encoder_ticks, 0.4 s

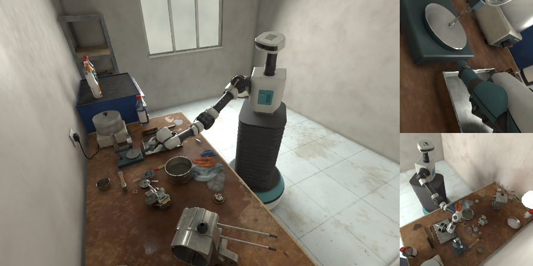R joints 56 30 44 -22 -94 71, 503 -625 1, -22 -3 -98, -15 -99 6, 0, tips 66 94 80, 23 47 57, 5 45 54, -12 45 57, -26 44 77. Torso joints 204. Camera 1298 -12 786, -77 -29 -56, -33 94 -4
2686,2390,2550,1796,976,2854,0,66,94,80,23,47,57,5,45,54,-12,45,57,-26,44,77,204

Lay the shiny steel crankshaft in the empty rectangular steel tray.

2715,2379,2505,1755,974,2839,0,65,96,79,23,48,56,5,46,52,-12,46,56,-28,44,72,205
